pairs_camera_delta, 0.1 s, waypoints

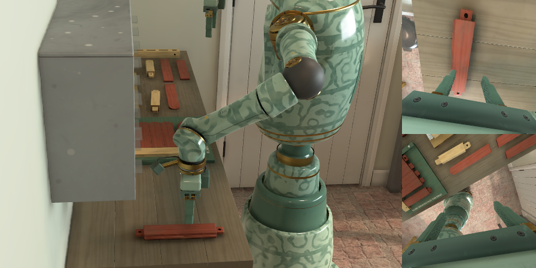R 35 -372 2065, -4 90 44, 14 -43 89, 110. L -30 192 1454, -5 89 45, -2 -45 89, 58. Base. Camera 867, 4 -90 -44

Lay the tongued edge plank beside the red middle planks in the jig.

R: position x=-1 y=+1 z=+0 | L: position x=+1 y=+10 z=-15 rotation rx=+0.0 ry=-3.3 rz=-1.6 | base forward=+0 left=+0 turn_left=+0.0
